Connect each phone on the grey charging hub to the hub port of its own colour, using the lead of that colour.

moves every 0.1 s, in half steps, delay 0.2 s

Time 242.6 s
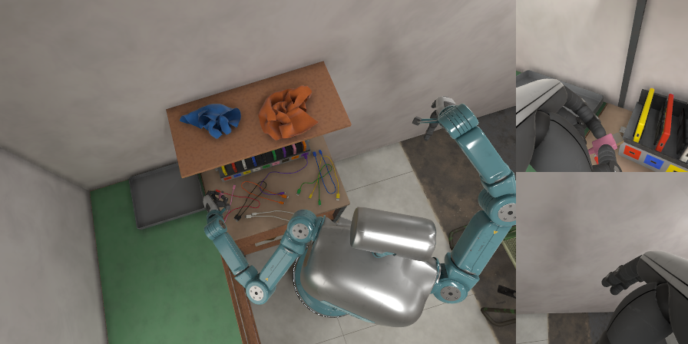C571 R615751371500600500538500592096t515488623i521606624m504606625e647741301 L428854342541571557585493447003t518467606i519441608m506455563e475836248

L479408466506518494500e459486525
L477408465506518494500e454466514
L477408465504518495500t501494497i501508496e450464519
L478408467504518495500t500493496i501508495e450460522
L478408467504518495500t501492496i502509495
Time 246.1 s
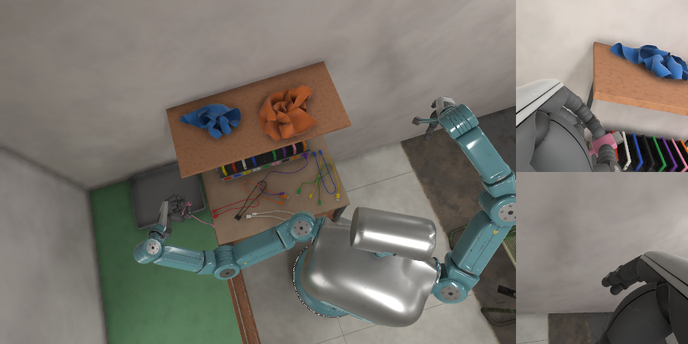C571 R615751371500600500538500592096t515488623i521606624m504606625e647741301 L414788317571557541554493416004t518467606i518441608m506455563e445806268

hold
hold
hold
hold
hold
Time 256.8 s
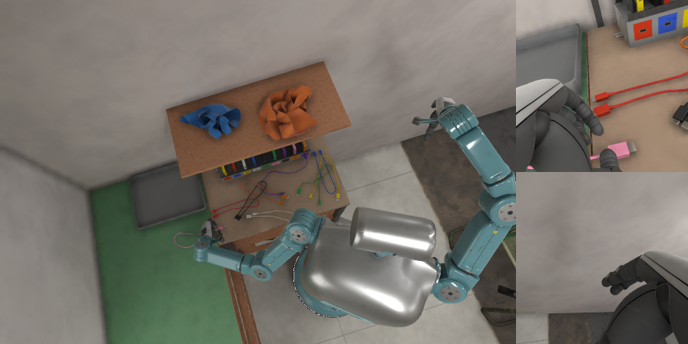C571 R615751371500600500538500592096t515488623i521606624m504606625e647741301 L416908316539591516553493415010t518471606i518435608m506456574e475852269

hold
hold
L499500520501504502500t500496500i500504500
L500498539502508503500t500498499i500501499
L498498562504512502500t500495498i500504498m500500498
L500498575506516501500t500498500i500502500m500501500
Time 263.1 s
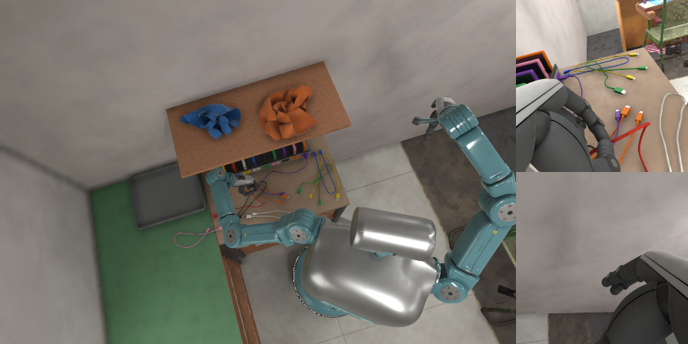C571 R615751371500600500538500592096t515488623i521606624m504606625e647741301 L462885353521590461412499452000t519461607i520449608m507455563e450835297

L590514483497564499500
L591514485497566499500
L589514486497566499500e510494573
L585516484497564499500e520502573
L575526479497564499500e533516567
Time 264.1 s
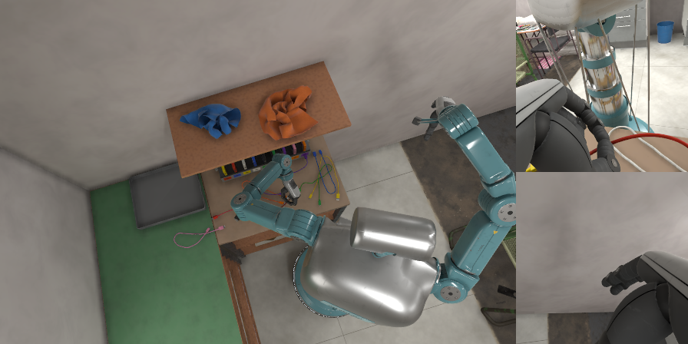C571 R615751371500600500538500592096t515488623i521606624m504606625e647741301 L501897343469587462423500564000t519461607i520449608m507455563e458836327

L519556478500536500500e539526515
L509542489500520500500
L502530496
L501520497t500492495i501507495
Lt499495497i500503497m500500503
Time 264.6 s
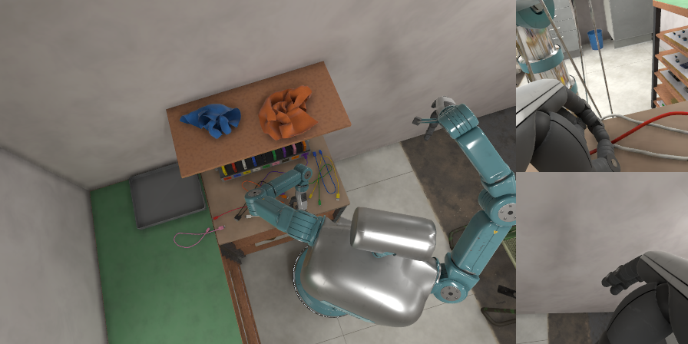C571 R615751371500600500538500592096t515488623i521606624m504606625e647741301 L507914337455586477455500589000t519461607i520449608m507455563e471845332

L500500500t499502499i499495499m500501506
L504488502t499506500i498490499m500501510
L511478505t499508501i498490500
L516468509t500506501i499493501e498488516
L519464511m499500502e500482524
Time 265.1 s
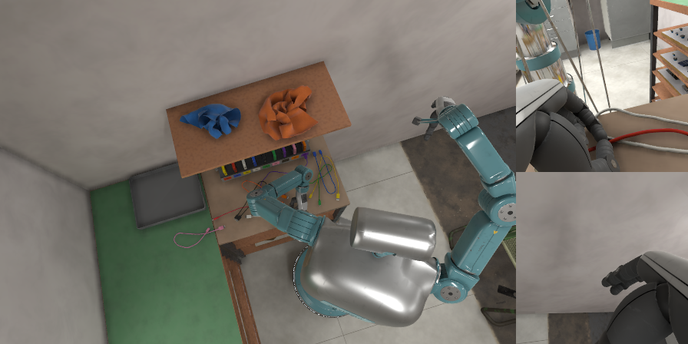C571 R615751371500600500538500592096t515488623i521606624m504606625e647741301 L507915337455586477455500589000t518462606i519445607m507456568e471845332

L518466509m499500502e500482524
L514474507e499486517
L508486504m500500501
Li500501500
hold
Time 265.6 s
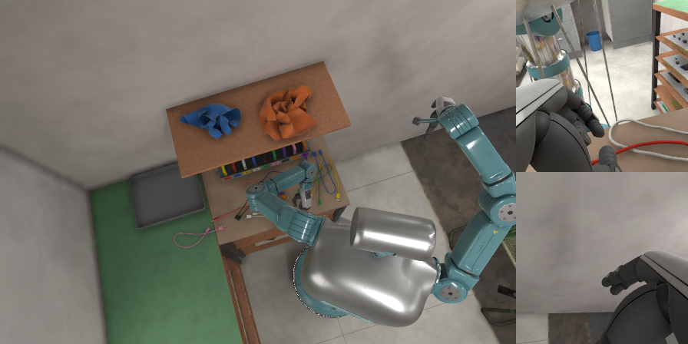C571 R615751371500600500538500592096t515488623i521606624m504606625e647741301 L511907339455587478455500589006t518468607i518438608m506457574e471842337

L500500500
hold
hold
hold
hold
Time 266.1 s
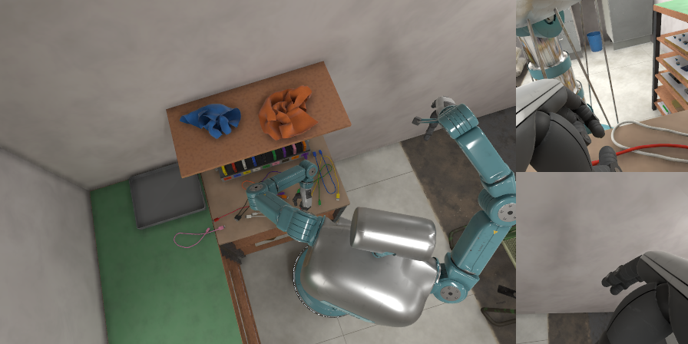C571 R615751371500600500538500592096t515488623i521606624m504606625e647741301 L512906339455586477455500589006t518468607i518438608m506457574e471841337

hold
hold
hold
hold
hold
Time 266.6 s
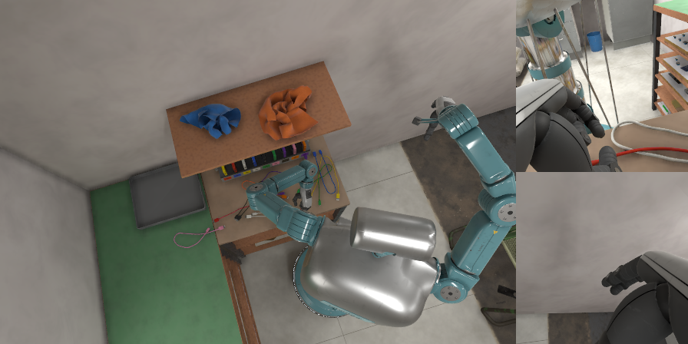C571 R615751371500600500538500592096t515488623i521606624m504606625e647741301 L512906339455586477455500589006t518468607i518438608m506457574e471841337

hold
hold
hold
hold
L501496502500486500500
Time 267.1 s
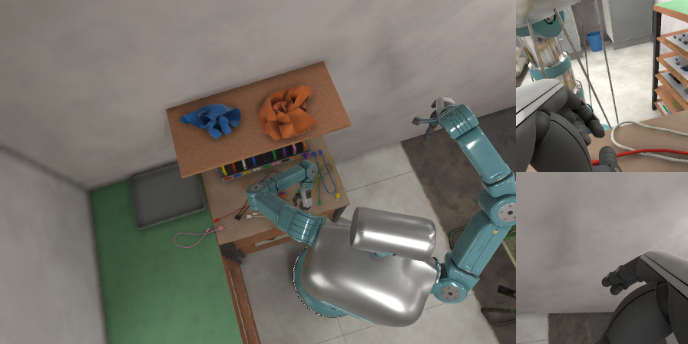C571 R615751371500600500538500592096t515488623i521606624m504606625e647741301 L512906339455586477455500589006t518468607i518438608m506457574e471841337

L499490503500472500500
L493486507501456502500
L486486512503442501500t500502500i500497500
L478490522503436501500t499504500i499496500
L470492527501434502500
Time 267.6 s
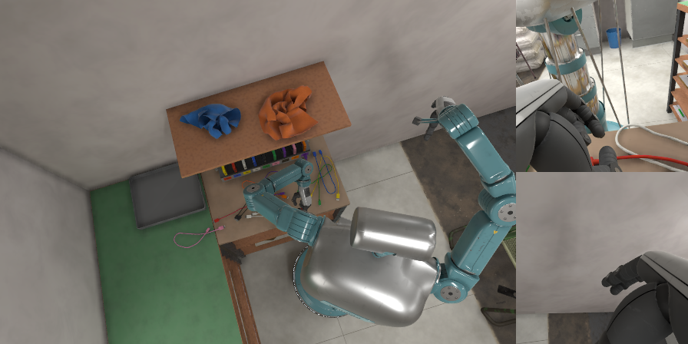C571 R615751371500600500538500592096t515488623i521606624m504606625e647741301 L511904340460586470440500580006t518468607i518438608m506457574e467839336

L468494531501434502500
L468494531501434502500
L468494531501434502500
L467494529501434502500
L467494529499436503500
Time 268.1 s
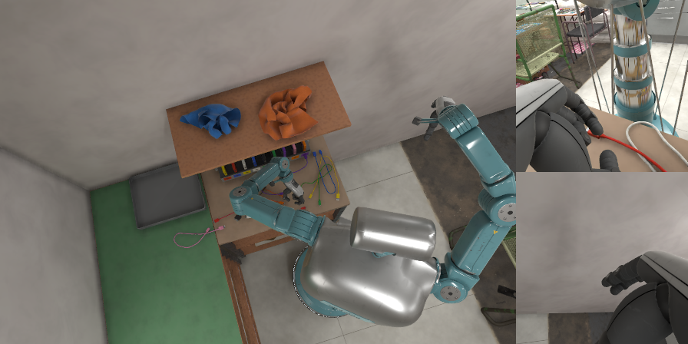C571 R615751371500600500538500592096t515488623i521606624m504606625e647741301 L505902346482586453405498532011t517472607i517434608m506457574e454828330

L467494529499436503500
L470494530499434503500
L470494527499438503500e479430497
L477496520501454502500e488446503
L486498512500472500500e496464508
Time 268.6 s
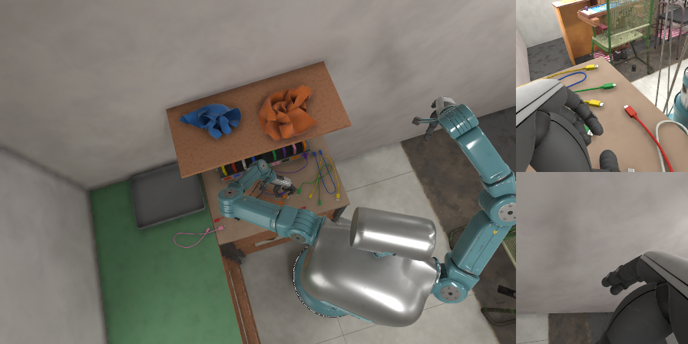C571 R615751371500600500538500592096t515488623i521606624m504606625e647741301 L498900354510586450404495473011t517472607i517434608m506457574e446814325

L493498507500480500500e498476508
L491498508500482500500e499476510
L491500508500482500500e503472515
L493500507500482500500e501480512
L494500506500482500500e493494493
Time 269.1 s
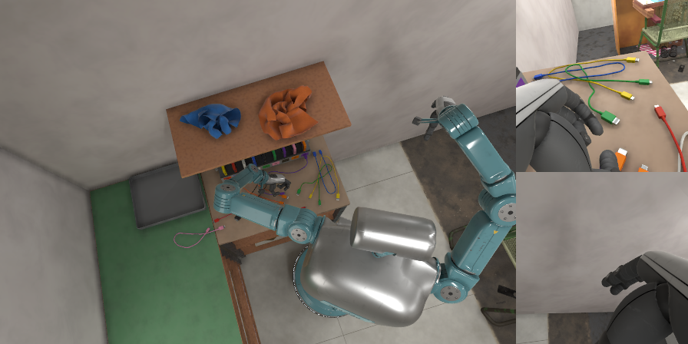C571 R615751371500600500538500592096t515488623i521606624m504606625e647741301 L494899358523586455416494446011t517472607i517434608m506457574e444803327

L492506506498470501500e484518458
L489516505498454501500e478532428
L494524502499452503500e483536427
L506528494501462502500e492534448
L510522493500478500500e498526472
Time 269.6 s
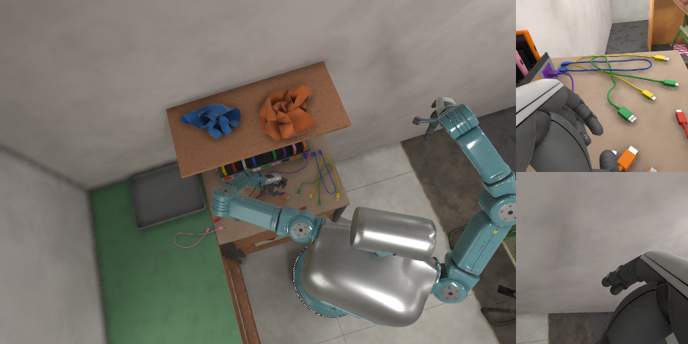C571 R616752371500600500538500592096t515488623i521606624m504606625e647741301 L492901360533586461432493427011t517472607i517434608m506457574e442804320

hold
L501502502500498500500
hold
hold
L506510494500502500500
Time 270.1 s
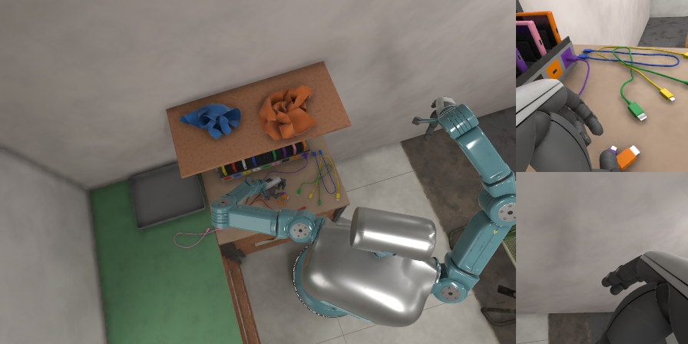C571 R615751371500600500538500592096t515488623i521606624m504606625e647741301 L493905359539586468447493415011t517472607i517434608m506457574e441809313

L511524491500504500500e505528489
L515534487500506500500e508542483
L519538485e510544483
L516534484500504500500
L514526488
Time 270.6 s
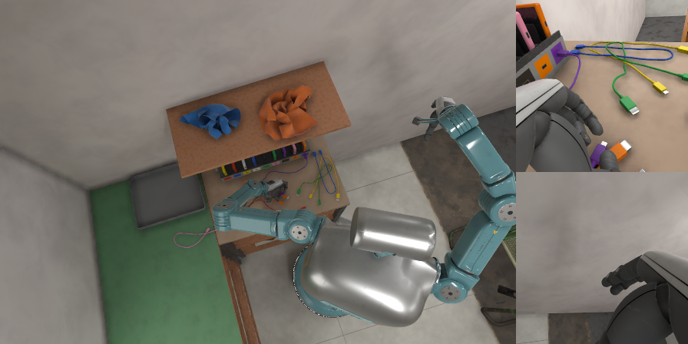C571 R615751371500600500538500592096t515488623i521606624m504606625e647741301 L496910357538586467445493417011t517472607i517434608m506457574e442814311

L509520492
L507514496t501497500i501503500
L502510496t501495500i501506500
Lt500495500
L499510496i500506499
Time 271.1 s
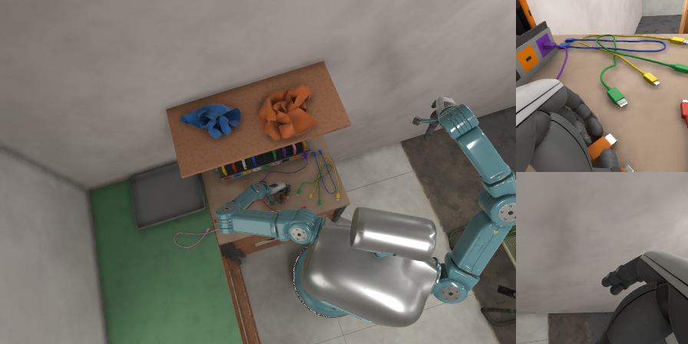C571 R615751371500600500538500592096t515488623i521606624m504606625e647741301 L499915355538586466444493418009t518471606i518436608m506457574e444820310

Lt498499501i500503500
Lt498500499i500503498m500500499
Lt499497497i501505497m500500497
Lt499494496i501508496
Li501507497m500500497
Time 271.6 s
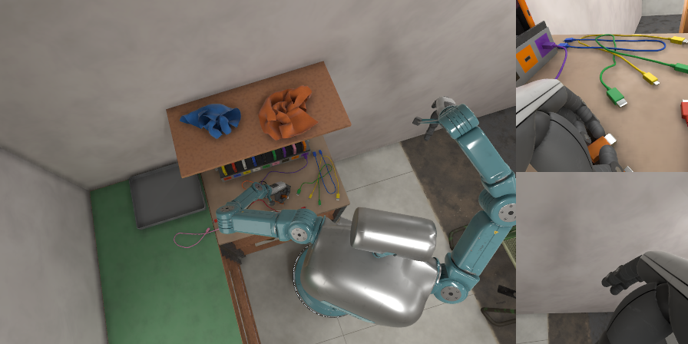C571 R616751371500600500538500592096t515488623i521606624m504606625e647741301 L499916355538586466444493418004t519468605i518440607m506457573e444821310

Lt499493498i501509497m500500497
Lm500500497
Lm500500497
hold
Lt500493496m500500497
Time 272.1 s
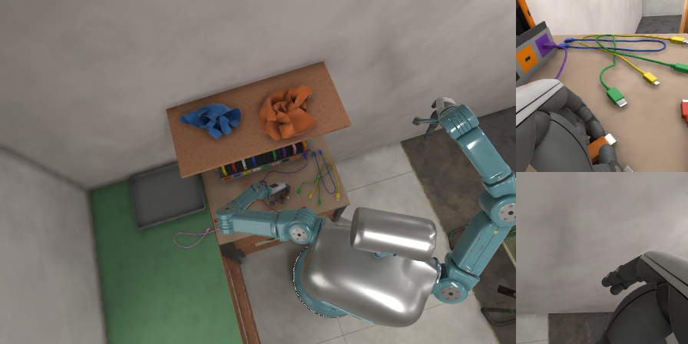C571 R616751371500600500538500592096t515488623i521606624m504606625e647741301 L499916355538586467444493418003t519467606i518441607m506456569e444821310

L497500495
L496490493m500500497
L489472491
L478456488t500495498i502508496m500499498
L462444480t500498499i501505497m500499498e481458457
L453440474t500497498i501506496e484470426
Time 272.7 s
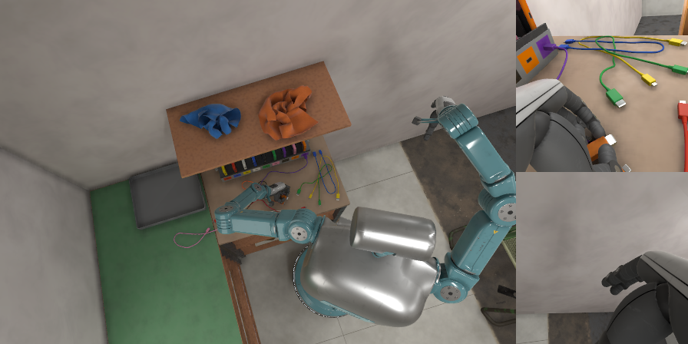C571 R615751371500600500538500592096t515488623i521606624m504606625e647741301 L497912354538586466444493418003t519467606i518441608m506456564e442815308

L453444476500494500500t500496497i501507496m500499499e494488408
L468454488500484500500t500495497e505508410
L505476511500468500500t500494497i502508496e509518438
L537494533498454501500e505514479
L546502539500458500500e499502510
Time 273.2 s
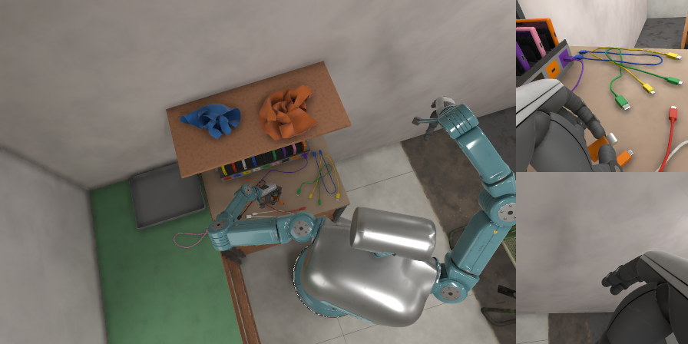C571 R615751371500600500538500592096t515488623i521606624m504606625e647741301 L488899349539586469448493415004t519467606i518441608m506455562e440812292

L537502530500468500500i501509495e494488531
L530504523500472500500e492482539
L531502520501474497500t500496498i500506497e499504517
L536502524501472497500t500498499i501504498e519556468
L545504535500462500500i501504498m500500501e554620423
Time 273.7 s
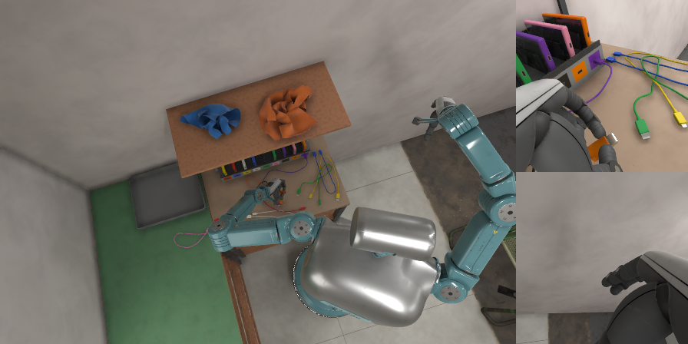C571 R615751371500600500538500592096t515488623i521606624m504606625e647741301 L497899357547587483478492403004t519467606i518441608m506455562e440812294

L553508544501452502500e593658413
L562508553501444502500t500497498i501505497e629666430
L567508556501440502500i501506497
L561506551501448502500t500496497
L549504537501460502500t500495497i501507496
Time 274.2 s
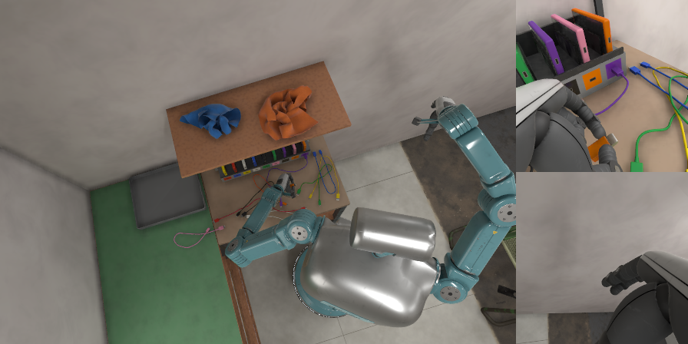C571 R615751371500600500538500592096t515488623i521606624m504606625e646741301 L510900367551586501514492401004t519467606i518441608m506455563e457841279

L526504521500476500500m500500499
Lt500498499i500504498
L500502500t500499499
Li501504498m500500501
hold
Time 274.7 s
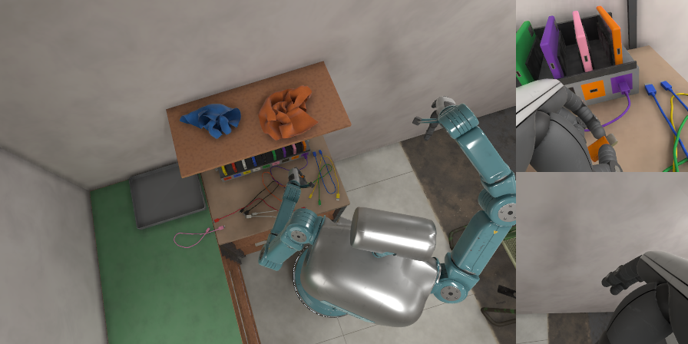C571 R615751371500600500538500592096t515488623i521606624m504606625e647741301 L520901377548586516543492410004t519467606i518441608m506455563e483859277

hold
hold
L492500503501496502500
L484504508500492500500
L478516517500490500500
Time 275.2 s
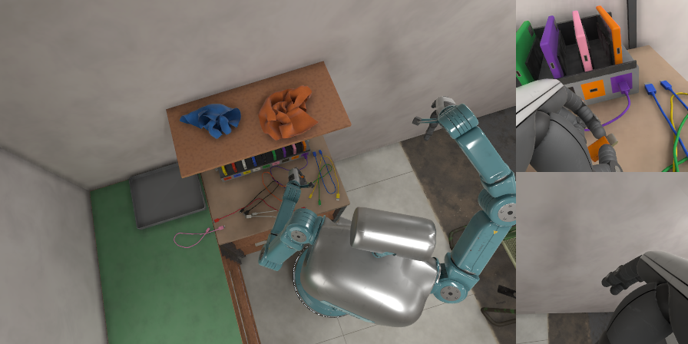C571 R615751371500600500538500592096t515488623i521606624m504606625e647741301 L520901376548586516543493410004t519467606i518441608m506455564e483859277

L476528521500488500500
L482542517
L494550509500496500500
L499546503
L501532502
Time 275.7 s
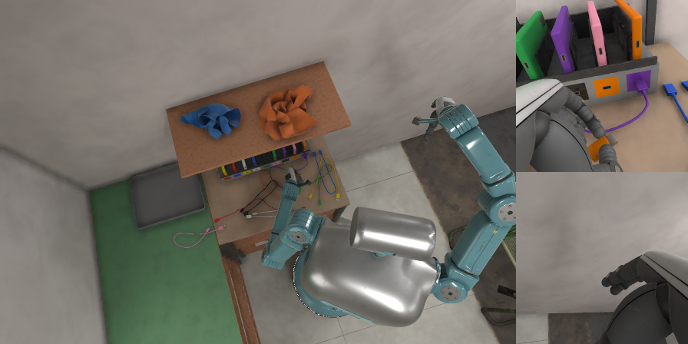C571 R615751371500600500538500592096t515488623i521606624m504606625e647741301 L515907380546586520550493414004t519467606i518441608m506455564e485861279

L500522500
L500514500
L500508500t499497499i501506498
hold
hold
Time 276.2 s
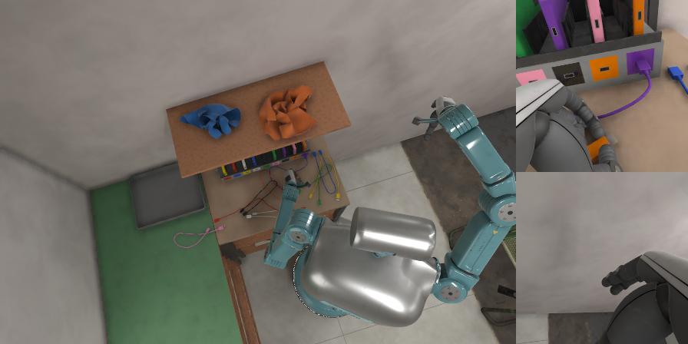C571 R615751371500600500538500592096t515488623i521606624m504606625e647741301 L515915381546586520551493414004t519467606i518441608m506455564e488862279

Lt499496498i501506497
Lt500495497i501507496
Lt499494497i501508496m500500499
Lt500495497i501507496m500501501
Lt499498499i500502498m500501505
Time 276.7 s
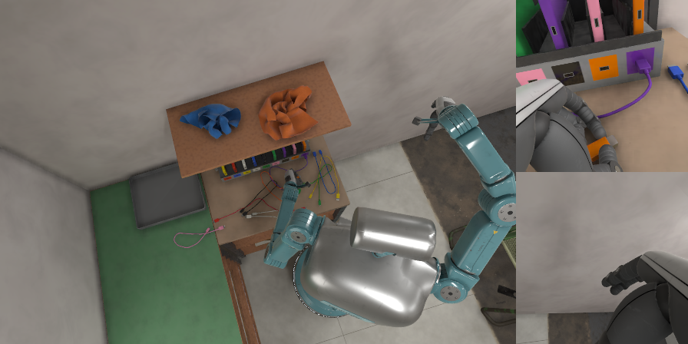C571 R615751371500600500538500592096t515488623i521606624m504606625e647741301 L515915381546586520551493414004t519467606i518441609m506455564e488862279

L496506498504500502500t499502501i500497499m500500506e497498495
L494510494512500507500t499502500m500500509e497494485
L493508493512500507500t500497499i501504498m500501506e497494485
L497508495t500493497i501508498m500501502e494496494
Lt500490496i501511496m500500497e489496502
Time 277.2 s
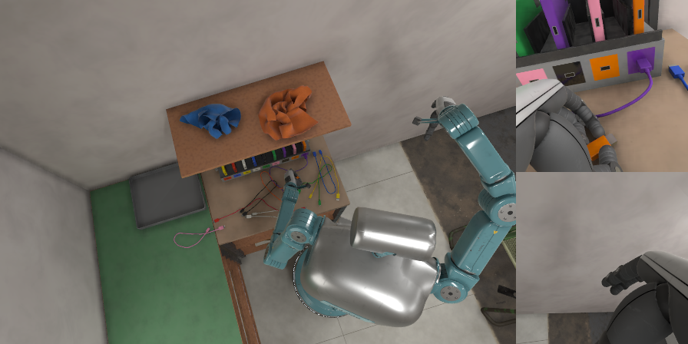C571 R615751371500600500538500592096t515488623i521606624m504606625e647741301 L515916380544587524551499414006t518468606i518439607m506456571e487861277

L499508498m500500497
Lm500500497e491498504
Lt500490496i502509496m500500497
L499510498m500500497
hold
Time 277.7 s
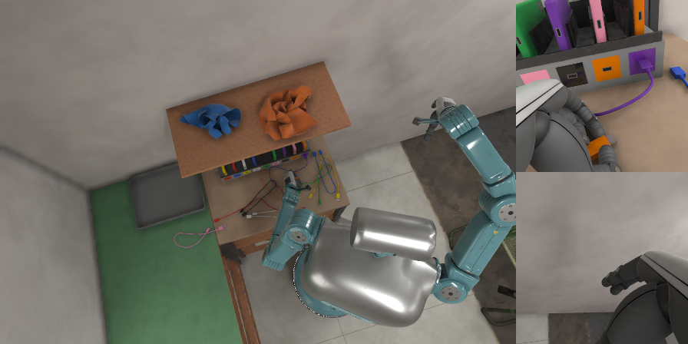C571 R616751371500600500538500592096t515488623i521606624m504606625e647741301 L514916380543586526551500414003t518467606i518441608m506456570e485861278

Lm500500497
L499508498
L496502498
L494492494m500499498
L491472489500494500500
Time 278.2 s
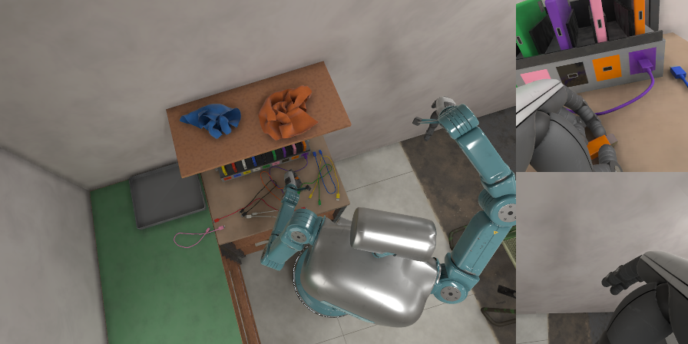C571 R616751371500600500538500592096t515488623i521606624m504606625e647741301 L514916380543586526551500414003t519467606i519441608m506456565e485860278

L495452489500486500500t501492497m500499498e513498477
L503442491500472500500t501495498i500506497e535506477
L509444496500456500500t501496498i500505497e556516487
L513464508501442502500t501495498e572524507
L512486518501434502500i501506497e574528532
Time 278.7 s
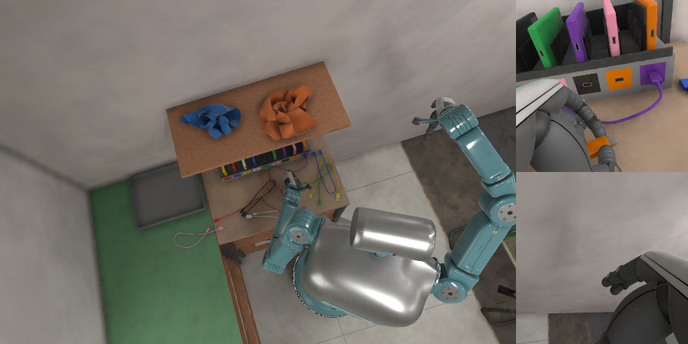C571 R615751371500600500538500592096t515488623i521606624m504606625e647741301 L513908378540587529560500420004t518467606i519441608m506455563e487860274

L512496525501432502500t501493497i502507496e569528552
L513500527500432500500i502508496e560526568
L513500527501432502500t501492496i502509495e552520581
L510504529501434502500t501491496i501510495e545514593
L506510537501440502500e535508599
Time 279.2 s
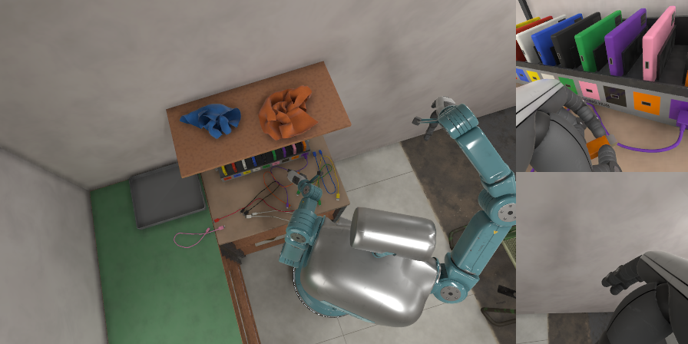C571 R615751371500600500538500592096t515488623i521606624m504606625e647741301 L515903383517587547594500465004t518467606i519441608m506455562e505867283

L498518547500450500500e528500599
L489526556500464500500t501492496i502508495e524494585
L486528555500478500500t501493497i502508496e520492569
L489520541t501492496e506492549
L492508524499496498500t501491496i501509495e496494529
